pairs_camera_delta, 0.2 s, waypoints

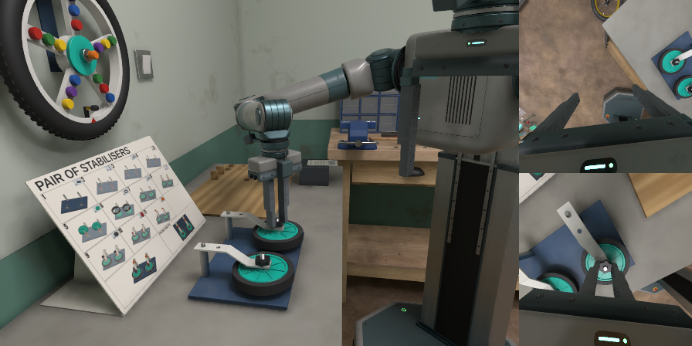R 44 116 860, 5 95 30, 80 -21 56, 28. L 250 3 421, 4 96 29, -72 -17 67, 128. Base. Camera 442, -4 -95 -29

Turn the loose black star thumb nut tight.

R: position x=+0 y=+0 z=+0 rotation rx=+0.0 ry=+0.0 rz=-0.1 grip=+14 | L: position x=+0 y=+0 z=+0 rotation rx=-0.1 ry=+0.0 rz=+0.0 | base forward=+0 left=+0 turn_left=+0.0
